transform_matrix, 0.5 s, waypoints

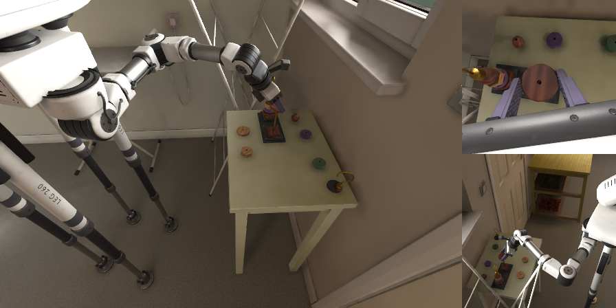R 703 334 152, 47 34 -81, 58 -81 0, 54. Base. Camera 707 -333 580, -18 66 -73, 97 25 -2
matrix: 0.662 0.582 0.472 0.703 0.475 -0.813 0.338 0.334 0.580 0.001 -0.814 0.152; gripper: 0.054
base: 0.000 0.000 0.000

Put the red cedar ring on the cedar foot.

matrix: 0.661 0.583 0.472 0.703 0.475 -0.812 0.338 0.334 0.580 0.000 -0.814 0.143; gripper: 0.050
